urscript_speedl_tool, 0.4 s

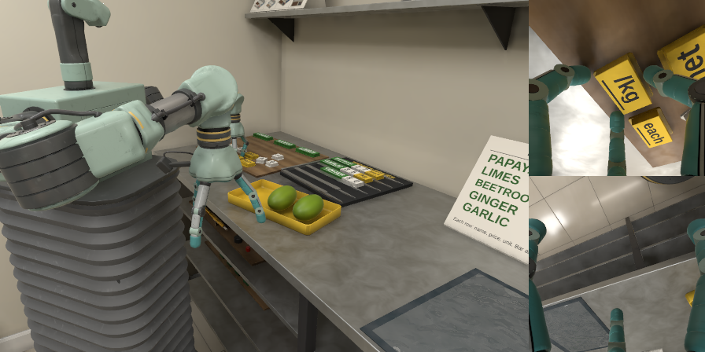R -89 336 645, 0 100 0, 37 0 93, 142, tips 0 -82 147, 71 41 147, -71 41 147. L -129 496 1533, 0 100 0, 80 0 60, 62, tips 0 39 147, 33 -19 146, -34 -19 146. Base. Camera 523, 0 36 93, 100 0 0

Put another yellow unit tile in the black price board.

speedl(in_tool([0.000, 0.000, 0.000, 0.00, 0.00, 0.00]), a=5) # right
rq_move(0) # right
set_thumb([0.000, 0.000, 0.000]) # right
set_index([0.000, 0.000, 0.000]) # right
set_middle([0.000, 0.000, 0.000]) # right
speedl(in_tool([0.000, -0.002, 0.002, 0.00, 0.00, 0.00]), a=5) # left
rq_move(154) # left
set_thumb([0.000, -0.013, 0.000]) # left
set_index([-0.008, 0.005, 0.000]) # left
set_middle([0.008, 0.005, 0.000]) # left
set_base([0.000, 0.000, 0.000])
